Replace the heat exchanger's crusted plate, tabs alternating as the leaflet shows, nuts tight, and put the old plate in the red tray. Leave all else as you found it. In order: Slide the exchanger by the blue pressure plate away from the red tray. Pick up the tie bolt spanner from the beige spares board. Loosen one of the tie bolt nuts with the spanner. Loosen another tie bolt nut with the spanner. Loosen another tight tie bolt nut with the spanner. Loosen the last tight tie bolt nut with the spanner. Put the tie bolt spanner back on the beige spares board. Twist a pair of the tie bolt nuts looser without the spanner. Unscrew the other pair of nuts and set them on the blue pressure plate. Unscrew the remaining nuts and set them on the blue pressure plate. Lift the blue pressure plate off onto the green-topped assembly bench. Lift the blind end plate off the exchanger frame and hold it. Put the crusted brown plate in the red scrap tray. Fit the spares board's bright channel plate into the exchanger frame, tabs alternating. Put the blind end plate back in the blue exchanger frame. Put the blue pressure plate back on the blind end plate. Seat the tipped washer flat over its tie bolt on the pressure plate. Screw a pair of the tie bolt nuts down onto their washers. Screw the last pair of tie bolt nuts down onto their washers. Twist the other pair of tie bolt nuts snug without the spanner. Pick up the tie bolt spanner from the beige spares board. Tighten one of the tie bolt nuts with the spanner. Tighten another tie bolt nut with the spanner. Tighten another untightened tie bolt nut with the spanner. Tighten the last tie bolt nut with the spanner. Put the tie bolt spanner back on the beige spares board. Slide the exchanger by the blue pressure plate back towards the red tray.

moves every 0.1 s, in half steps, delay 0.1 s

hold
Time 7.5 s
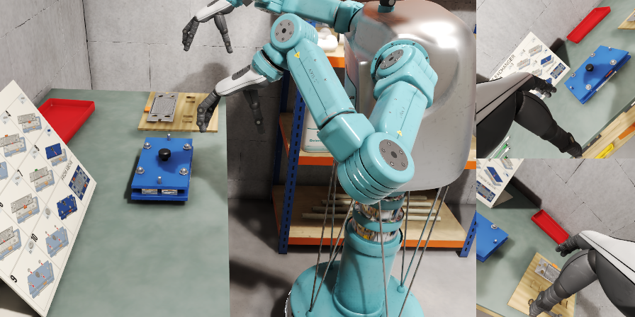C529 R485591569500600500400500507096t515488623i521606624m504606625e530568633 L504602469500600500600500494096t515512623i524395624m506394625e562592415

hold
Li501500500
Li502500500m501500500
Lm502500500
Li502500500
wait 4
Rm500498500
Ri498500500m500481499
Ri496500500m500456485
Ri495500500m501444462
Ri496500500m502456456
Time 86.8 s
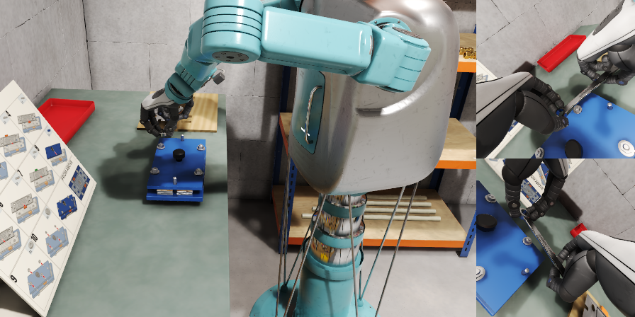C529 R465634539500600500402500479000t517540606i520550607m507545563e502583617 L462627511505598520596501473016t515470625i523438625m507439625e502543434

Re514472497 L500498500e504488507
Re513472495 Le504490507
Re511478497 Le504492507
R500498500e508482497 Le503494506
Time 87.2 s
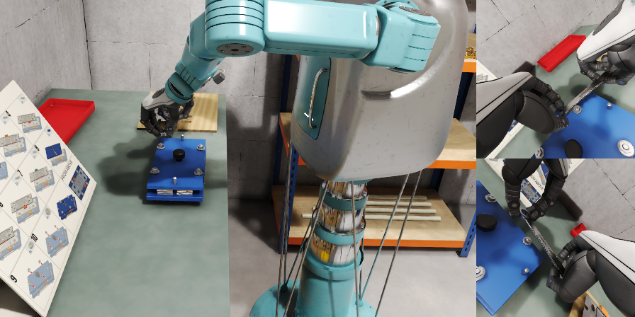C529 R465634539500600500402500479000t517540606i520550607m507545563e505577616 L462627511505598520596501473016t515470625i523438625m507439625e503541436

Re506486497 L500498500e503496503
hold
Re503494500 Le501496501
R500498500
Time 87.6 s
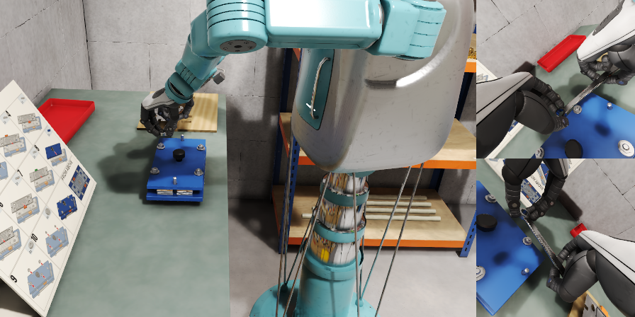C529 R465634539500600500402500479000t517540606i520550607m507545563e505575616 L462627511505598520596501473016t515470625i523438625m507439625e503541436

hold
hold
hold
B497500497
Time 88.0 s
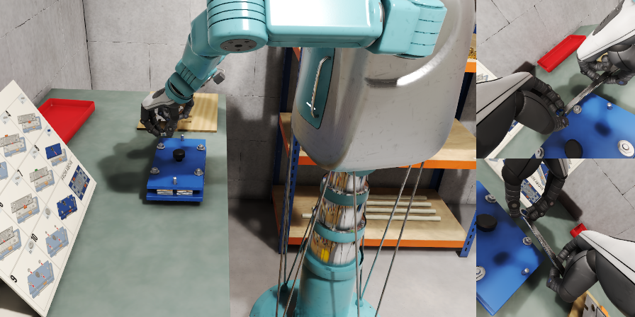C529 R465634539500600500402500479000t517540606i520550607m507545563e505575616 L462627511505598520596501473016t515470625i523438625m507439625e503540437

B488501484
B477504468
L506496503500500500500 B470505460
B473504465
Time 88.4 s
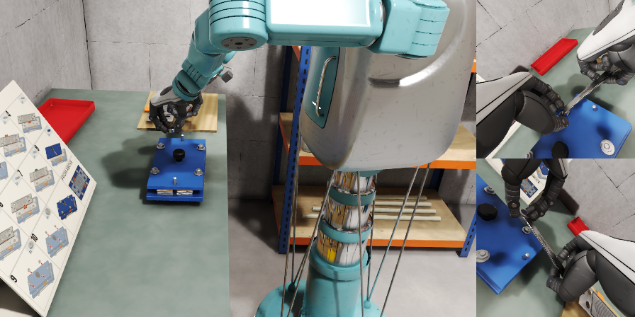C529 R476633548500600500401500487000t517540606i520550607m507545563e522575622 L470626521507598520594501465016t515470625i523438625m507439625e506540443

B485502481
hold
hold
hold
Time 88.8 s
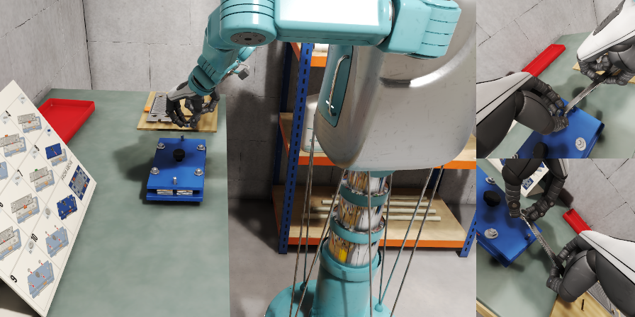C529 R481634552500600500400500490000t517540606i520550607m507545563e530575623 L474627524508598520593500462016t515470625i523438625m507439625e507540445

hold
hold
hold
R518504492500514500500 L506506497501514499500e501508487
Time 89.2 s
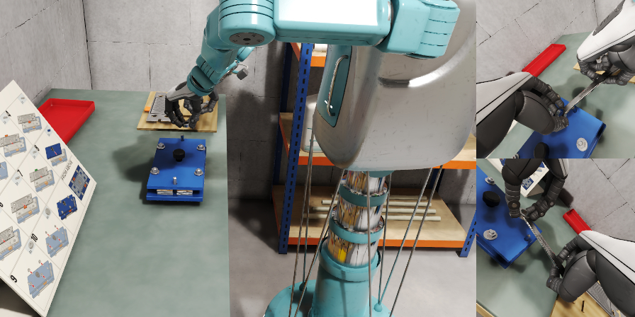C529 R481633552500600500400500490000t517540606i520550607m507545563e529575623 L474627524508598520593500462016t515470625i523438625m507439625e507540445

R539508485500528500500 L513510495501528499500e502512480
R549510480500536500500 L515512492501536499500e503510476
R547508479501536499500 L513512493503536500500
R546508477501536499500 L514514494504536498500
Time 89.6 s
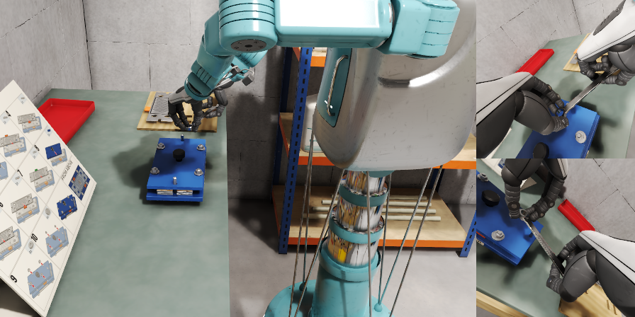C529 R490635548500600500401500512000t517540606i520550607m507545563e529582617 L477629523513597519582500442016t515470625i523438625m507439625e508542442

R545508476500536500500 L514512494503536497500
R543510475500534500500 L515512495503536497500
R542510473501534501500 L513510495503534500500
R539508470500534500500e492532441 L510510495503532500500e500470550
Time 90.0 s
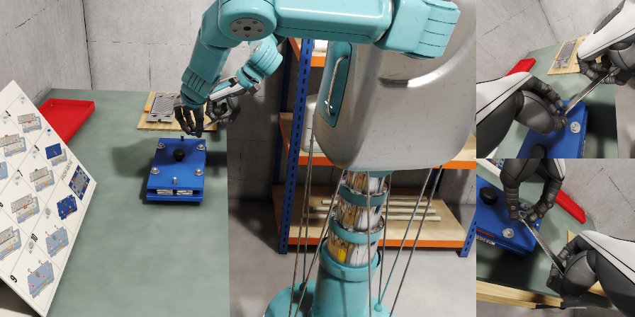C529 R499637543500600500407500537000t517540606i520550607m507545563e528591607 L480631522518597517564501423016t515470625i523438625m507439625e507535448

R539508465499532499500e447478439 L510510495503532497500e500490533
R536508468501532499500e410428429 L514512494501532496500e499508516
R532508472503534500500e411416419 L515514492500532494500e497518506
R522506482503526500500e446444438 L511510494500524497500
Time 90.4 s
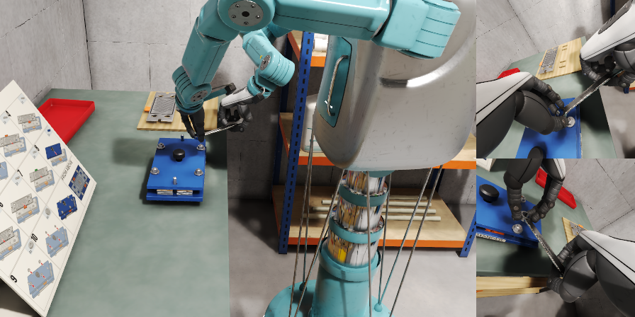C529 R506639536500600500418500558000t517540606i520550607m507545563e515582592 L483634521524596513545501411016t515470625i523438625m507439625e507535453

Re478476471 L507504498500512500500
hold
hold
hold
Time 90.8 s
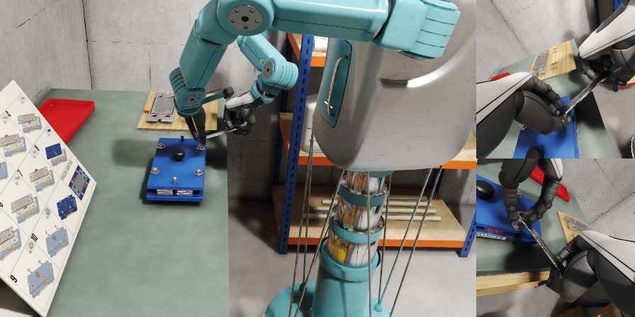C529 R508639536500600500421500562000t517540606i520550607m507545563e512579589 L484634520525596512540501409016t515470625i523438625m507439625e507536453

hold
R499506499500502500500 L497514500504502493500
R497512497 L494526500507504487500e498546493
R497512497500502500500 L493526499508502488500e498546493
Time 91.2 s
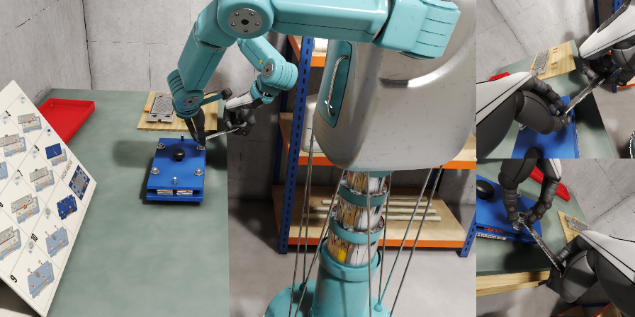C529 R507641535500600500422500562000t517540606i520550607m507545563e513580588 L484637521529595514539501408016t515470625i523438625m507439625e507541453

R499506499 L496516499e500528492
R502502507500496500500 L503506503501494499500e500512492
R503502511500494500500 L506502505e501504490
R507502501500502500500 L506502503499502501500e500504497
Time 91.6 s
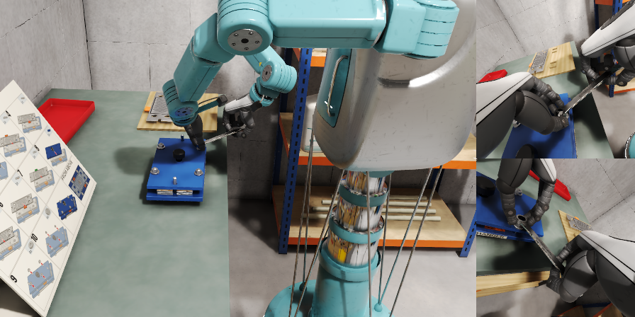C529 R507642536500600500421500561000t517540606i520550607m507545563e513579589 L483639521531594516542502409016t515470625i523438625m507439625e507544451

R510504490500512500500e499508480 L506502500497512503500e500506500
R504510496500504500500e497500489 L503500500495504509500
R497516509500492500500 L503502503493492513500
R497518506500496500500 L503502503492496514500
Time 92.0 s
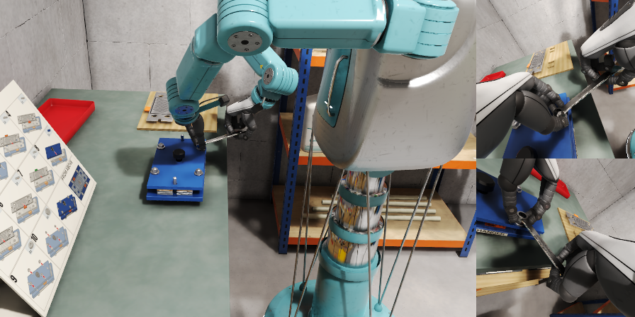C529 R508644536500600500422500562000t517540606i520550607m507545563e513580588 L484639521526596513540501408016t515470625i523438625m507439625e507543451

R503518494500506500500 L503502500492506514500
R501514493 L501502499493506510500
R497508500500500500500 L499502499497500506500
R497502503500496500500 L499502499499496501500
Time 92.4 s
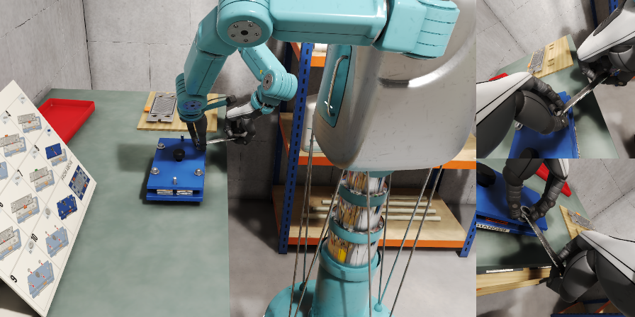C529 R508647535500600500423500564000t517540606i520550607m507545563e513581587 L484639521519598508538500408016t515470625i523438626m507439625e507541452

R499500501
hold
Rt502505497i501496497m500500499
Rt501501499i500500499
R499496501m500499502
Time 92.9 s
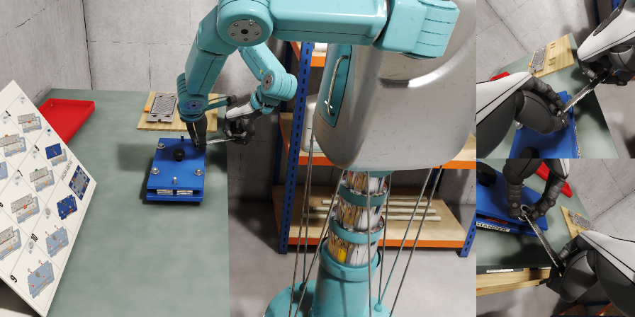C529 R508647536500600500422500563000t517540606i520550607m507545562e513581588 L484640521519598508539500408016t515470625i523438626m507439625e507541452

R497490500500498500500t500500499m500499504 Lt501500500m500500501
R497488500m500499504 L500500500t500501500i500499500m500499500
Rm500500503 L500496500500498500500t500502500i500498500m500498500
Rm500500502 L500492500t500503500i500497500m500497500
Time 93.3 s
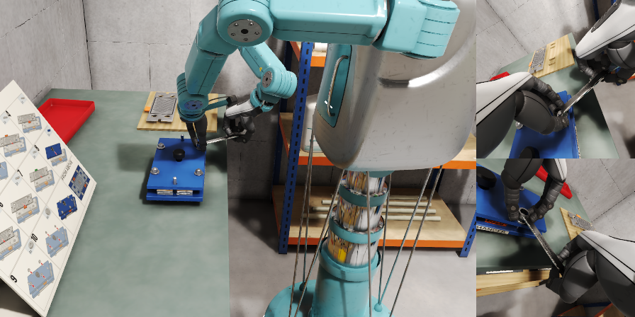C529 R508645536500600500422500562000t517539606i519551607m507544566e513580588 L484639521519598508540500408018t516471625i523437625m507439625e507540452

Rt501503499i501498499m500500502 L500490500t500503500i500496500m500496500
Rt501506497i501495497m500500501 Lt500503500i500496500m500495500
Rt501507496i501494496m500500498 Lt500501500
Rm500500497
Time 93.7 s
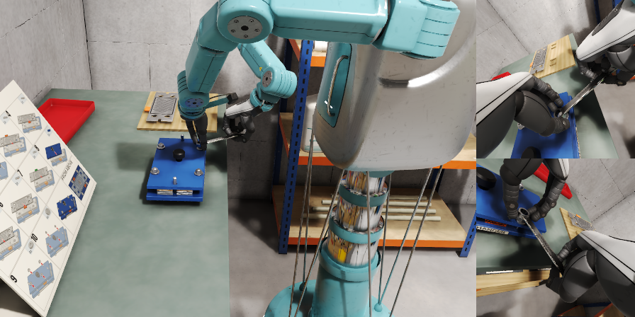C529 R508645536500600500422500562000t517540606i520550607m507544567e513580588 L484638521519598508540500408026t515474625i523433625m507434625e507539452

Rt501507497i501494497
Rm500501497
Lt500495500i501503500m500503500
Lt500496499i500501500m499501500
Lt500489498i500505499m499504499
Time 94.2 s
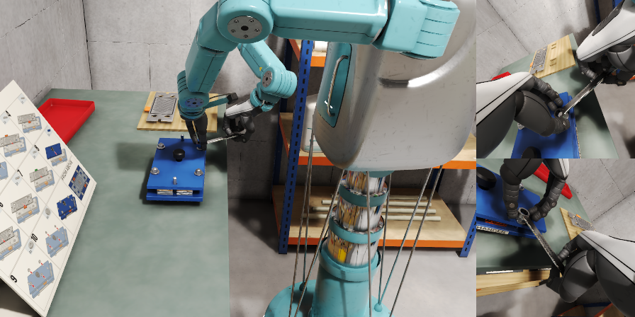C529 R508645536500600500422500562000t517540606i520550607m507545563e513580588 L484638521519598509540500408023t515472625i524434626m507434625e507539452

Lt500498500i500504500m500503500
Lt500494498i500504499m500503499
Lt501488496i499506498m500506498
Lt502483494i499507497m500507497
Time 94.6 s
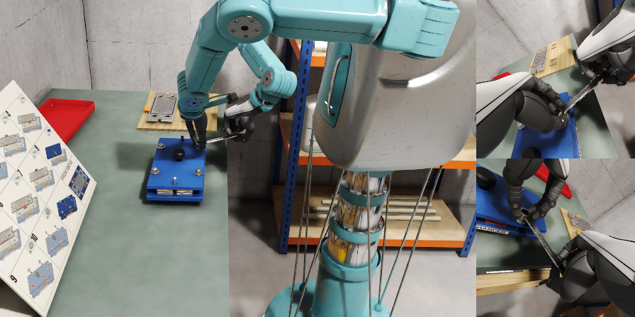C529 R508645536500600500422500562000t517540606i520550607m507545563e513580588 L484638521519598509540500408015t515467624i524437625m506437625e507539452

Lt501486495i499506498m500506497
Lt501487496i499506498m500507497
Lm499507497
Lt501488496
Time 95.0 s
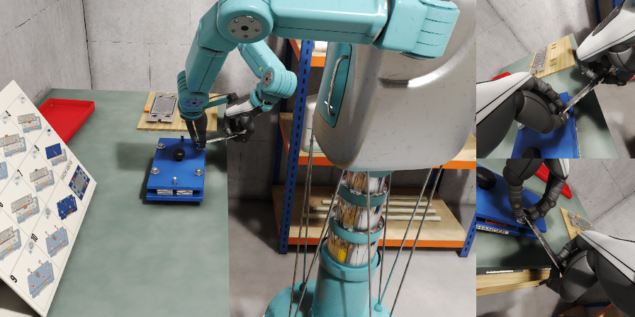C529 R508645536500600500422500562000t517540606i520550607m507545563e513580588 L484638521519598509540500408012t516465623i523438624m507437625e507539452

Lt501489496i499505499
Lt501490497
Lm500506498
Lt500491497i500504499
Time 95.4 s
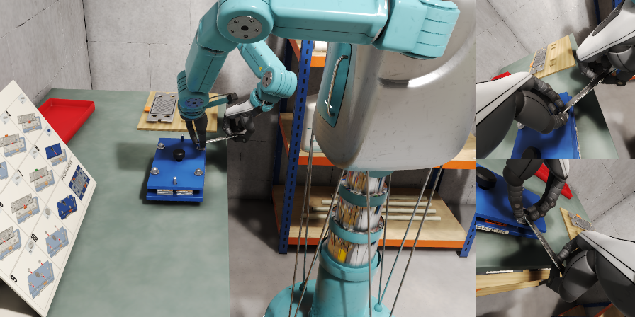C529 R508645536500600500422500562000t517540606i520550607m507545563e513580588 L484638521519598509540500408012t516465623i523438625m506437625e507539452

L499500499t500491497
Lt500492498i500503499m500505498
Lt500493498
Lt500494498
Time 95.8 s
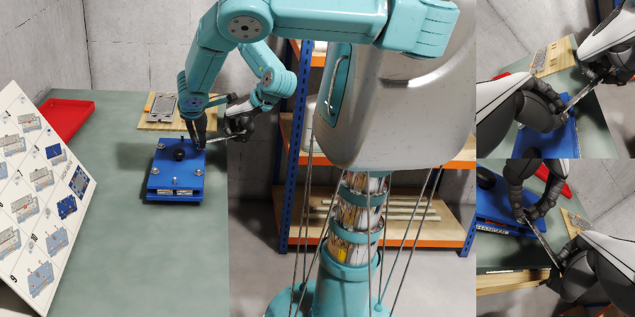C529 R508645536500600500422500562000t517540606i520550607m507545563e513580588 L484638521519598509540500408013t516465623i524438625m506437625e507539452

Li499502499m500504498
Lt500494498
Li500502500
R500494500 L497498500501500499500t500492498i500503500m500505498
R500486500 L497494500501500496500t500491497i500504499
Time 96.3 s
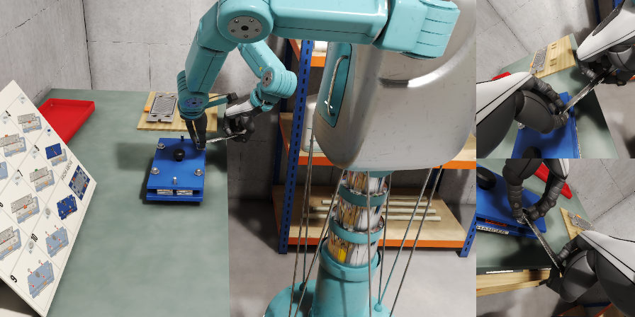C529 R508645536500600500422500562000t517540606i520550607m507545563e513580588 L484638521520598509540500408013t516465623i524438625m507437625e507539452

R500482500 L499490499504500493500
R501480501 L499488499505500491500m499506498e501506484
R501482501 L501492499t500492498i499503500e501506484
L500496500503500497500t500493498
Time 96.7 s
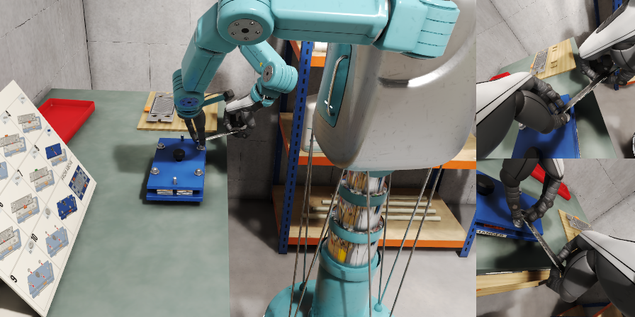C529 R508641536500600500422500562000t517540606i520550607m507545563e512579589 L484636520524596511540501408012t516465623i524438625m506437625e507540450

hold
Lt500493498i500502499m500505498
Lt500495499m500504499
L501500499t500497500i500500499m500503499
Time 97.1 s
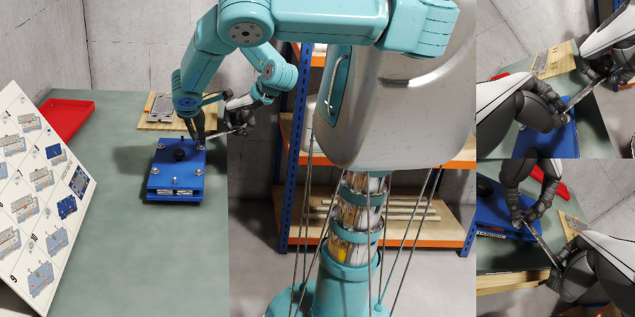C529 R508641536500600500422500562000t517540606i520550607m507545563e512579589 L484636521525596512540501408013t515466624i524439625m506437625e507540449

R500498497 L503504497510500501500t500497499
R501496496 L503506494519502504500t500497499i500500501
L503508491526502505500t500498499i500500501m500502499
R501498496 L501506493526502505500t500497499
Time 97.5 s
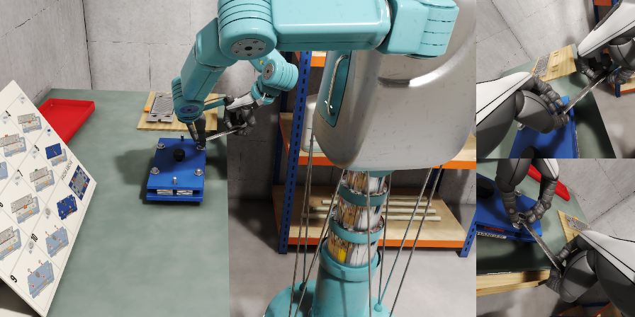C529 R508640535500600500422500562000t517540606i520550607m507545563e512579588 L484636520523595523539512409014t515467624i524438625m506437625e508547441

L501508496
R500504500 L500508497506500500500
R500506500 L499508501t500498500
R500506500 L500508500503500497500
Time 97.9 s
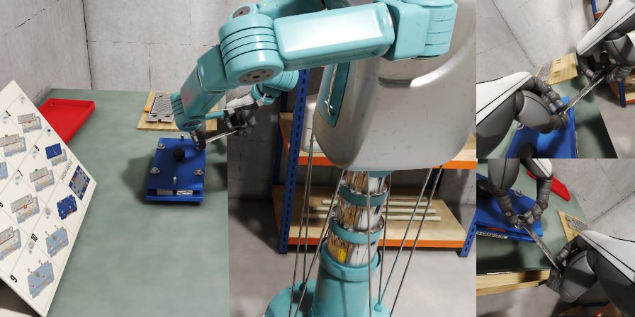C529 R508641535500600500422500562000t517540606i520550607m507545563e512579588 L484638520522593529539519410014t516466624i524438625m506437625e510554436

R500502506500496500500 L503506503503496497500
R502502513500494500500 L507504504501492499500t500499500
R507502501499502499500e497498497 L507504504499502501500i500499500m500501500
R511504488500512500500e496504477 L507504501496512504500
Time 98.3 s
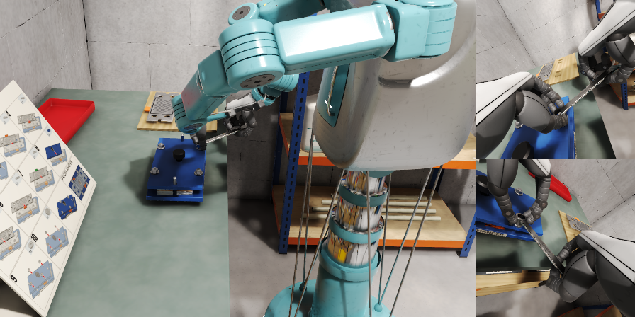C529 R509641536500600500421500561000t517540606i520550607m507545563e512579589 L485639520522593531540520411015t515467624i524437626m506437625e510555436

R504510496500504500500e498500487 L504502501495504509500t500500499
R496516510500492500500 L503502503491490513500
R499518507500496500500 L504502501492492514500m500500499
R504518496500506500500 L503502500493504513500t500497499i500502499m500502499
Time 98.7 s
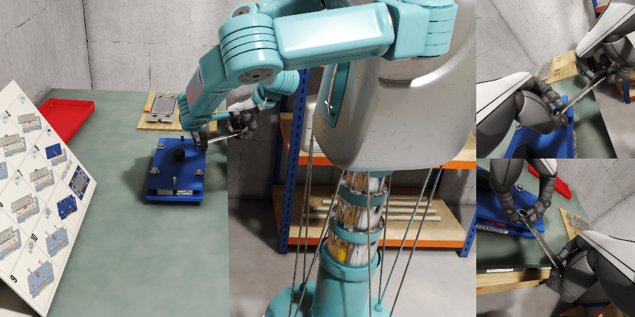C529 R509644536500600500421500561000t517540606i520550607m507545563e512579588 L485639521515596526540518410016t515468624i524436626m506437625e509552437

R503514491 L500502497495504509500t500493499i500504499m500503499
R499508499500500500500 L499502499495498506500t501488497i499506498m500506498
R497504503 L500502500497496503500t501485496i499508498m500507498
R499502501500498500500 Lt501487496i499507498
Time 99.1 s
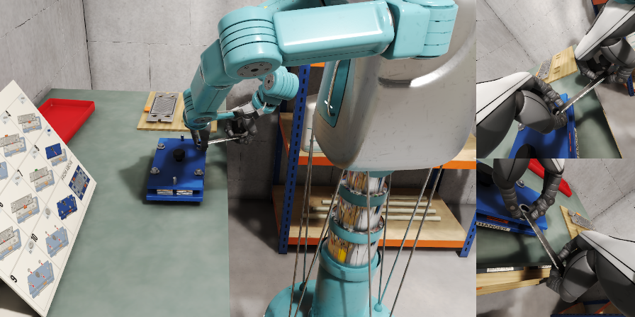C529 R509646535500600500422500563000t517540606i520550607m507545563e513580587 L485639520510597522538517409013t516466624i524437625m506437625e509550437

Lt501490497m500505498
Rt501503499i500497499m500501498 Lt500492498i499505499
Rt501501499i500499499m500500501 Lt500494498i499504499m500503498
Rm500499502 Lt500497499i500502499m500502499
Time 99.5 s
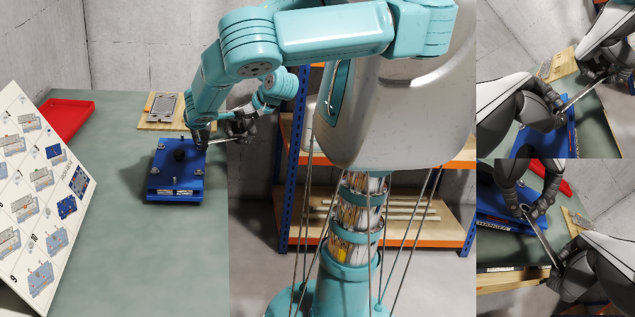C529 R509646535500600500422500563000t517540606i519551608m507546562e513580587 L485639520510597523539517409013t516466624i524437625m507437625e509550437

Rt501501499m500499504 Lt500499500i501500500m500500501
Ri500499499m500499504 Lt500501500i500499500m500499501
Rt500501499 Lt500501500i500498500m500498500
Lt500502500i499498500
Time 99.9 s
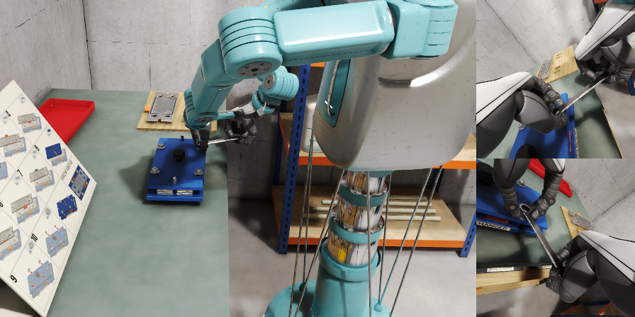C529 R509646535500600500422500563000t517539606i519551607m507544567e513580587 L485639520510597523539517409016t516467624i524436625m507436626e509550437

Lt500503500i500497500m500497500
Rm500500501 Lt500508500i500495500m500495500
Lt499510500i500496500m500496500
Rt501504498i501496498 Lt499511501i500498500
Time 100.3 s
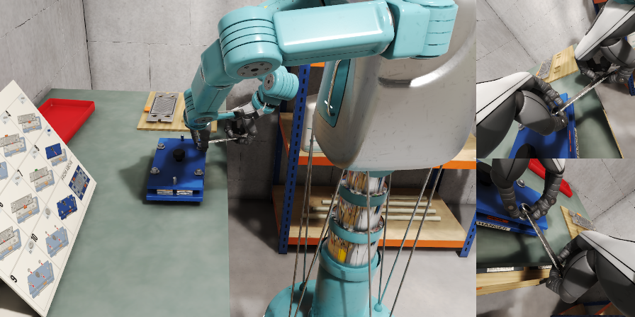C529 R509646535500600500422500563000t517539606i519551607m507544568e513580587 L485639520510597523539517409025t516471623i524431625m507431625e509550437

Rt501507496i501494496m500500499 Lt499510501
Rm500500497 Lt499509501
Ri501494497
R499492501t501507497m500500497 L500496500t499507501
